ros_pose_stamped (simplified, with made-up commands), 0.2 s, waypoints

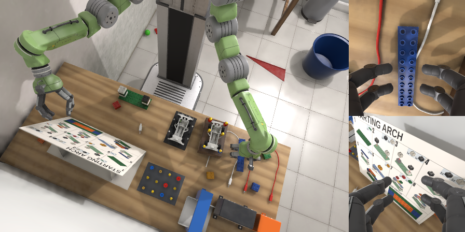R 642 -231 255, 55 42 -72, 60 -80 0, 50, tips 18 -33 147, 18 33 147, -18 33 147, -18 -33 147. L 464 524 15, 1 0 -100, 21 -98 0, 44, tips 18 30 130, 18 -30 131, -18 -30 130, -18 30 131. Base. Camera 784 248 1088, -33 -8 -94, -36 93 5
right_pose: {position: {x: 0.6424, y: -0.2313, z: 0.2552}, orientation: {x: -0.880, y: -0.294, z: -0.354, w: 0.118}}
right_gripper: {position: 0.0500}
right_thumb: {thumb_x: 0.0184, thumb_y: -0.0332, thumb_z: 0.1468}
right_index: {index_x: 0.0184, index_y: 0.0328, index_z: 0.1468}
right_middle: {middle_x: -0.0184, middle_y: 0.0330, middle_z: 0.1466}
right_ring: {ring_x: -0.0184, ring_y: -0.0330, ring_z: 0.1466}
left_pose: {position: {x: 0.4635, y: 0.5239, z: 0.0150}, orientation: {x: 0.994, y: 0.105, z: 0.003, w: 0.000}}
left_gripper: {position: 0.0436}
left_thumb: {thumb_x: 0.0184, thumb_y: 0.0297, thumb_z: 0.1302}
left_index: {index_x: 0.0184, index_y: -0.0299, index_z: 0.1306}
left_middle: {middle_x: -0.0184, middle_y: -0.0299, middle_z: 0.1303}
left_ring: {ring_x: -0.0184, ring_y: 0.0297, ring_z: 0.1305}
base: {forward: 0.0000, left: 0.0000, turn_left: 0.000}

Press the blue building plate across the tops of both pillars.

right_pose: {position: {x: 0.6426, y: -0.2310, z: 0.2550}, orientation: {x: -0.880, y: -0.294, z: -0.354, w: 0.118}}
right_thumb: {thumb_x: 0.0184, thumb_y: -0.0327, thumb_z: 0.1467}
right_index: {index_x: 0.0184, index_y: 0.0324, index_z: 0.1468}
right_middle: {middle_x: -0.0184, middle_y: 0.0331, middle_z: 0.1465}
right_ring: {ring_x: -0.0184, ring_y: -0.0324, ring_z: 0.1464}
left_pose: {position: {x: 0.4632, y: 0.5240, z: 0.0015}, orientation: {x: 0.994, y: 0.105, z: 0.003, w: 0.000}}
left_gripper: {position: 0.0425}
left_thumb: {thumb_x: 0.0184, thumb_y: 0.0278, thumb_z: 0.1302}
left_index: {index_x: 0.0184, index_y: -0.0285, index_z: 0.1307}
left_middle: {middle_x: -0.0184, middle_y: -0.0286, middle_z: 0.1303}
left_ring: {ring_x: -0.0184, ring_y: 0.0283, ring_z: 0.1305}
